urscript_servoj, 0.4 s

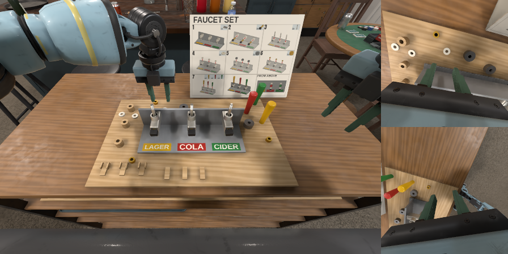R joints 152 66 -108 119 -70 97 -68, 406 -324 195, 0 0 -100, -86 -50 0, 40. L joints 128 18 -104 73 -75 84 -127, 588 102 100, -1 0 -100, 0 -100 0, 40. Torso joints 417. Base. Head 0 51. Camera 185 0 438, 63 0 -78, 0 -100 0
servoj([2.6516, 1.1572, -1.8836, 2.0833, -1.2289, 1.6890, -1.1911]) # right
rq_move(162) # right
servoj([2.2390, 0.3141, -1.8230, 1.2735, -1.3096, 1.4660, -2.2190]) # left
rq_move(161) # left
set_torso([0.417])
set_base([0.000, 0.000, 0.0000])
set_head([-0.0010, 0.8908])

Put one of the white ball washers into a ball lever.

servoj([2.6503, 1.1583, -1.8845, 2.0837, -1.2293, 1.6880, -1.1920]) # right
servoj([2.1626, 0.2541, -1.8377, 1.1301, -1.3449, 1.4255, -2.2969]) # left
set_base([0.000, 0.000, 0.0001])
